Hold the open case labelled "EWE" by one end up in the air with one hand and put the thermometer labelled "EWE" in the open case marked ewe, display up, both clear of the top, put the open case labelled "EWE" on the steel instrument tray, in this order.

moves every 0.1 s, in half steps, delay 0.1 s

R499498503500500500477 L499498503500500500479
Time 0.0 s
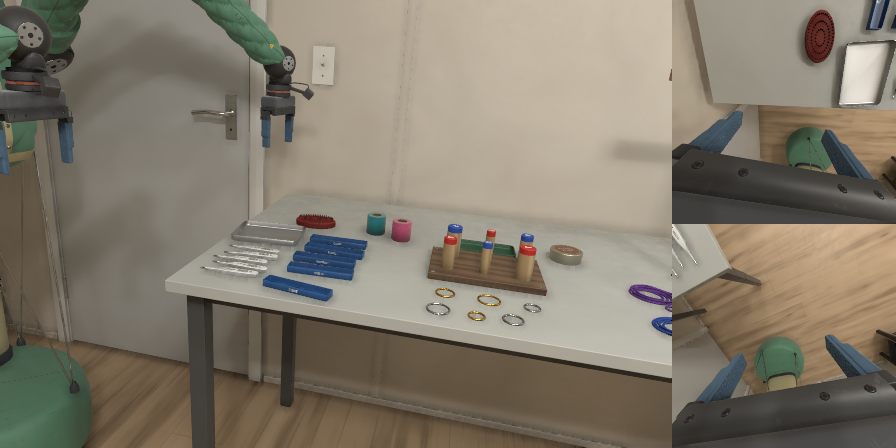C519 R371557471500600500458500409110e280516387 L463564608500600500458500409110e378437547

R503496501 L503498501
R508496499500498500460 L510498497499502498467
R529496493500496500461 L533496485496506495500
R554498484500494500460 L560496472494510489479
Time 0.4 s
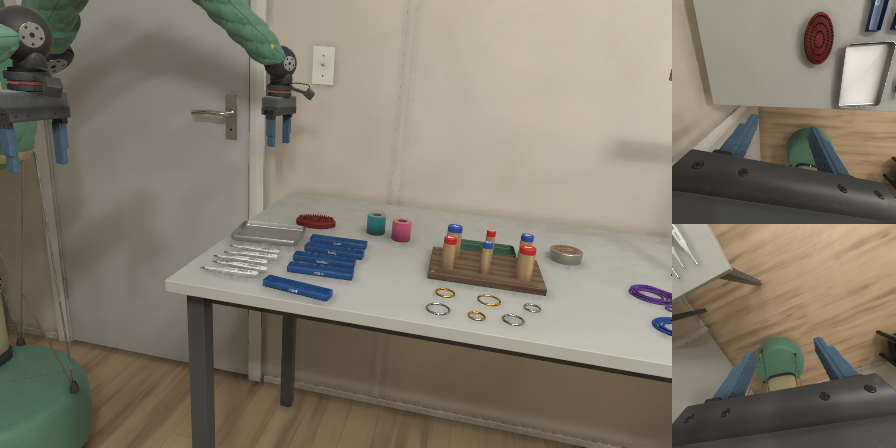C519 R375557470500600500460500408053e281516387 L467563606502600499456500410059e379437548

R577498477500492500500 L586496461493514485500e529518518
R588498473500492500500 L600496452490516482500e535518524
R594500471497490499500 L607494448490518482500e541522529
R596504471497490499500 L608494446487518481500
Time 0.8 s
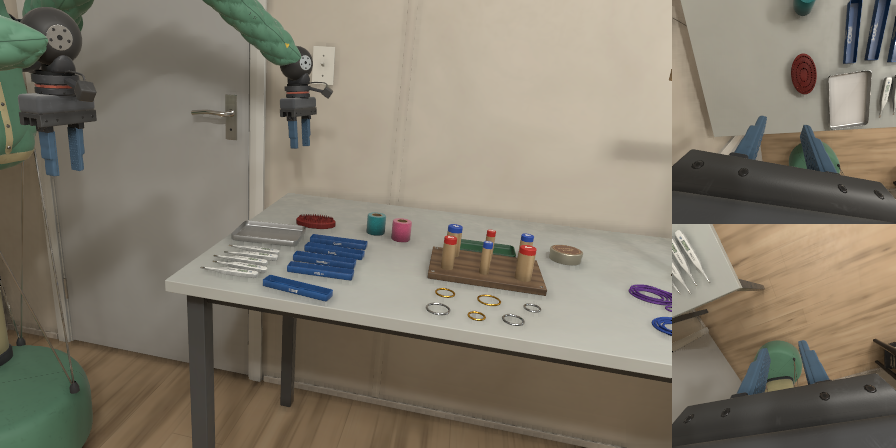C519 R394558463499600500466500406040e291517390 L488563595513599492446500416048e384439552

R594522471499490498500 L605494447489516480500
R593540469499490498500 L603492449491516480500e545538527
R586562472499490498500 L597492449495514478500e540542519
R578574474499492498500 L591494456500510475500e533546506
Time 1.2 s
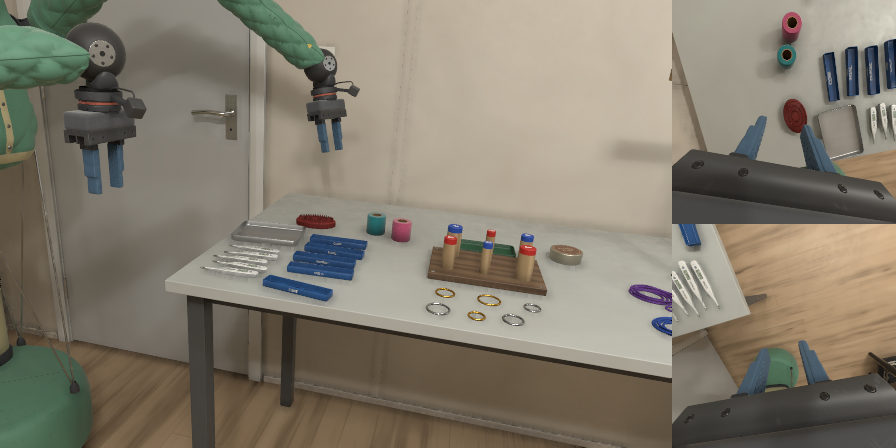C519 R410566458499600500472500404040e301520395 L507563585523596486438503422048e391443558

R574582476499492498500 L582494456505506471500e524548490
R570588477499492498500 L579492459509504470500
R571588479499492498500 L579494459509504470500
R573586478497492499500 L584494460508502468500
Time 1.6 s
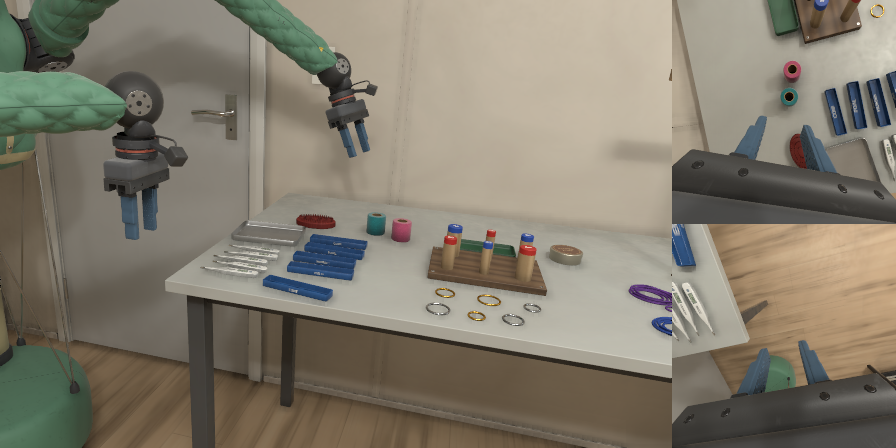C519 R427586451499600501478501402040e310527401 L526562575543590489437521425048e393449555

R577578477497492499500 L591496457509500463500
R577566477499492498500 L598494453508498461500e529578486
R563550481499492498500 L603494447508498460500e535586493
R542530488 L607492448507498458500e535610484
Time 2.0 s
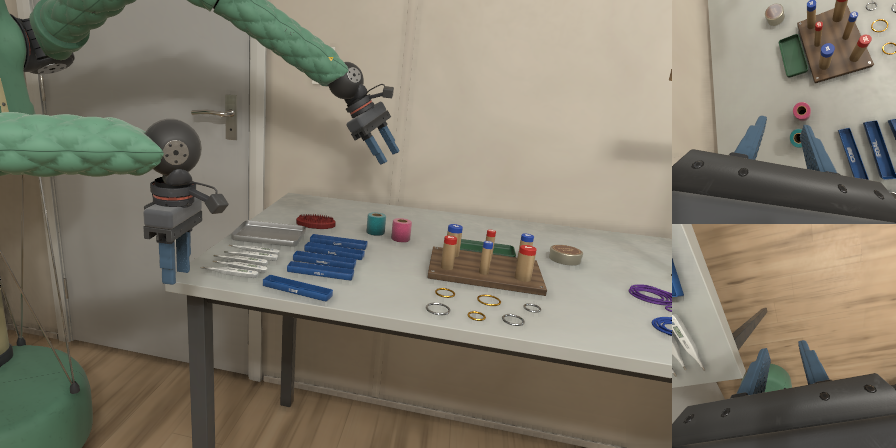C519 R442599446499600500484500401040e320533408 L547561564565576495446541426048e396459552

R520508496 L603492449505496458500e536630480
R506498498 L601492448503494459500e537638490
L596492452502492461500e538646500
L590494460501492464500e538662507
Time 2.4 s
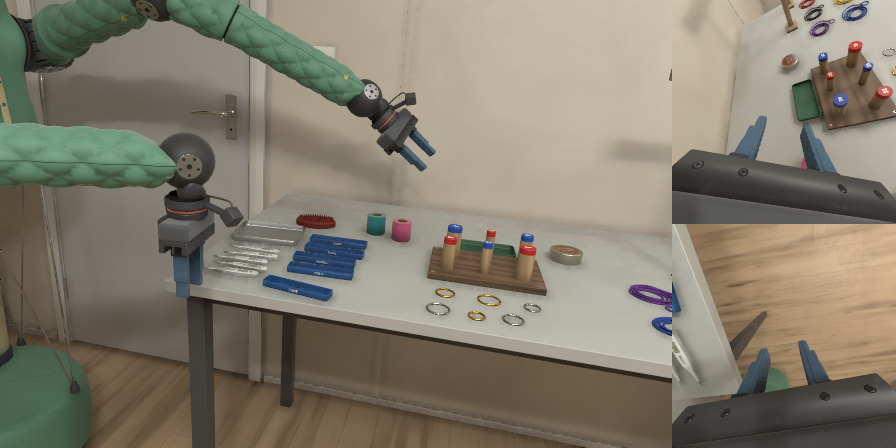C519 R443600446500600500484500401040e322533410 L568560553582557500462555425048e402480550

L579492466498494467500e531672511
L564492471497496472500e529672518
R499496504 L546494474497496478500e527660531
L537492477498496482500
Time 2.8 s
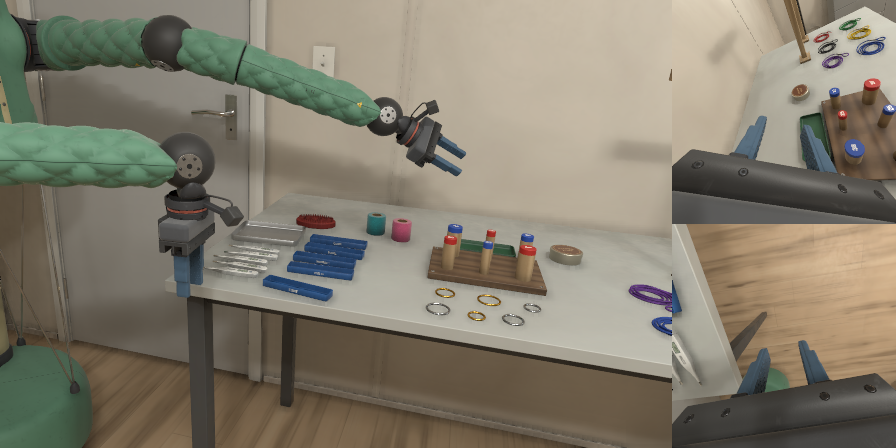C519 R444600446500600500484500401040e322533410 L582559547591542503475559423048e406505551

L530486488498496482500
L520480502498496486500e532616572
L509478508497498490500e525600570
R499496503 L494498496e522594567
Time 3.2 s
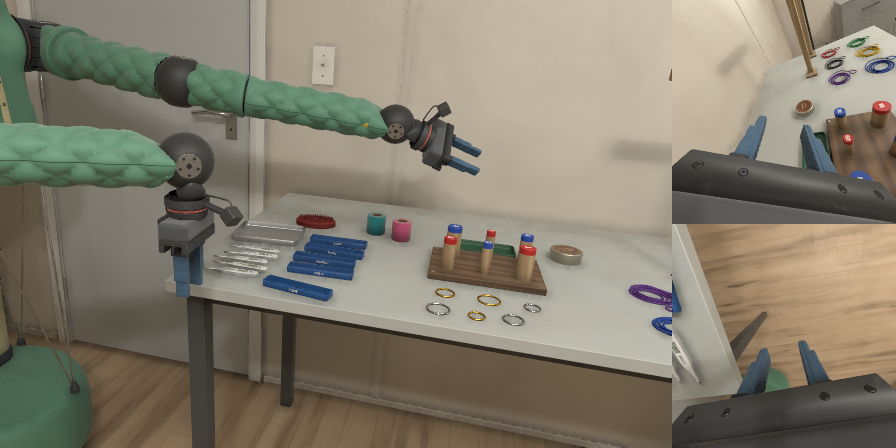C519 R443600446500600500484500401040e322533410 L588556545593535505482559422048e409524558

L486516488501502497500e520574561
L483516493e518544549
L486500502
hold
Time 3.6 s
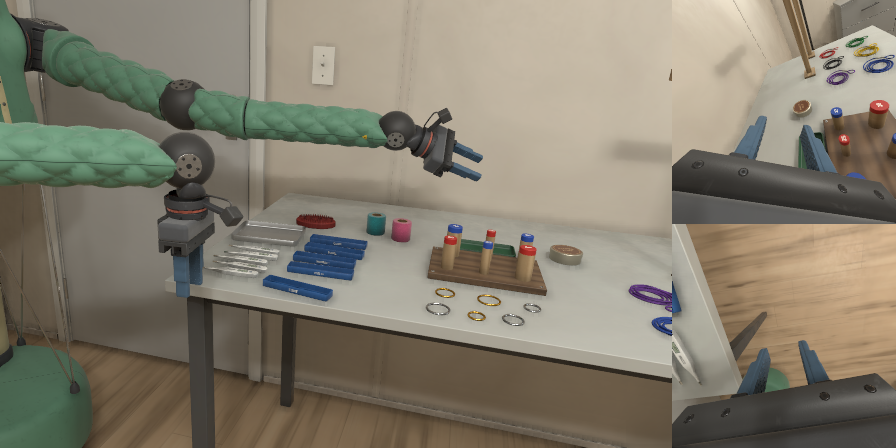C519 R443600446500600500484500401040e322533410 L588560542594535505481560422048e410534562

hold
hold
hold
R497494503
R497494505
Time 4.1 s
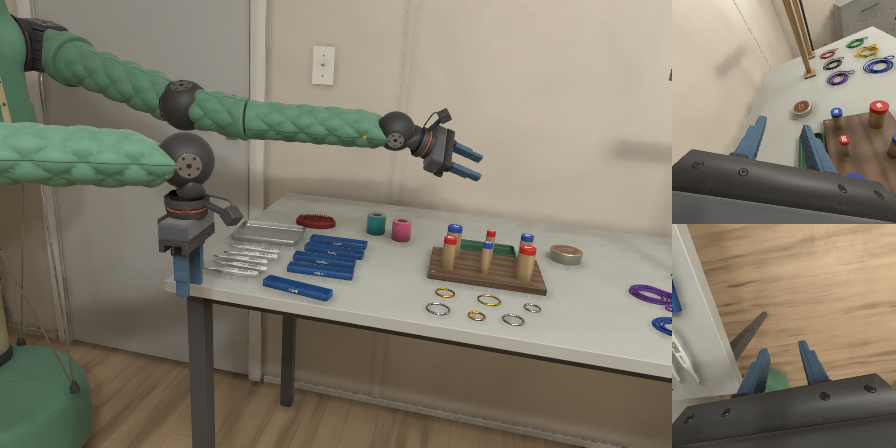C519 R443600446500600500484500401040e322533410 L588560542594535505482560422048e410534562

hold
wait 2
L487490506
R499496503 L487488506502502499500
L487482506510504497500
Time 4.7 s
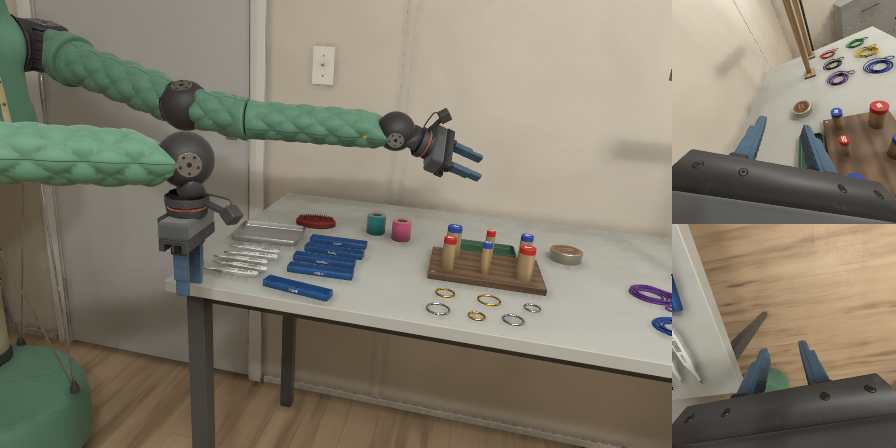C519 R443600446500600500484500401040e322533410 L588560542594535505481561423048e410533562

L489474504521508493500
L491466499534512489500
L492458496546516487500
L491452492556518484500
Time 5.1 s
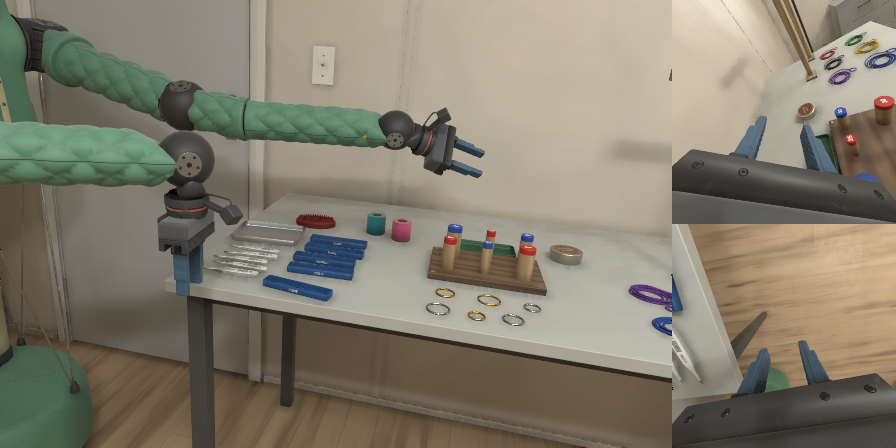C519 R443599446500600500484500401040e322533410 L588556541596529505481574436048e409534562

L491444484568520482500
L487440475577522479500e512504523
L484436465589524475500e511504520
L478432452597526475500e508508516
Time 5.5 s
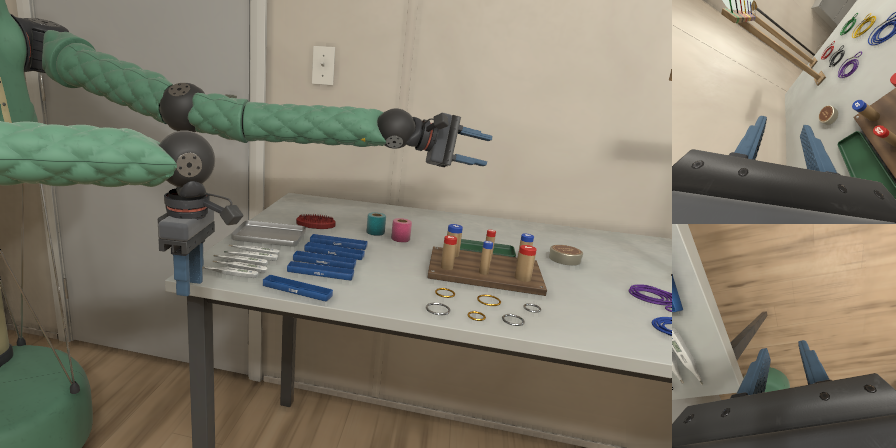C519 R443600446500600500484500401040e322533409 L589545535599511500489599492048e409535561

L473436444603526473500e506514519
L467442431612528470500e506516519
L461452420618528468500e504518520
L455460414622528466500
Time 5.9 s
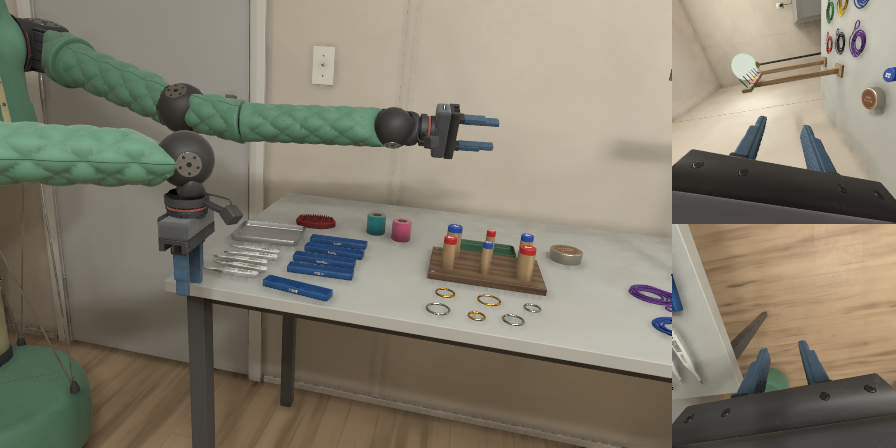C519 R443599446500600500484500401040e322533410 L587536519598496483514576564048e408536560

L449474407629528462500
L444488405630528461500
L442512405630528461500
L440520408628528460500e513508525
